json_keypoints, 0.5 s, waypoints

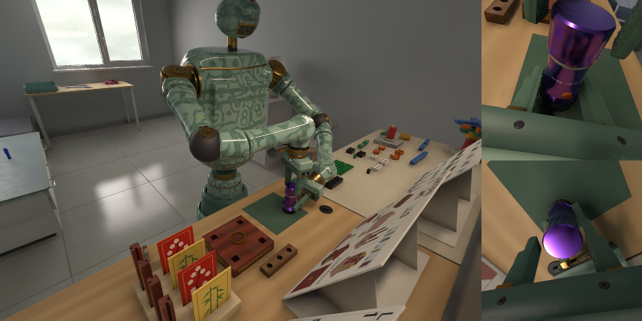R 444 -39 104, -1 0 -100, -93 36 1, 55. L 442 -39 31, -5 -93 -36, -100 6 -1, 44. Base. Camera 824 -609 533, -67 59 -45, 66 76 1
{"right": {"points": [445.1, -39.1, 224.2, 479.4, -52.3, 103.9, 408.9, -25.5, 104.5]}, "left": {"points": [448.4, 73.2, 73.6, 410.3, -36.8, 30.4, 473.8, -40.6, 30.8]}, "base": [0.0, 0.0, 0.000]}

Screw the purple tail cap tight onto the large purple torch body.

{"right": {"points": [443.0, -39.6, 221.6, 476.1, -20.3, 101.9, 410.3, -57.0, 101.4]}, "left": {"points": [448.3, 73.4, 73.7, 414.9, -37.0, 30.6, 469.0, -40.1, 31.0]}}
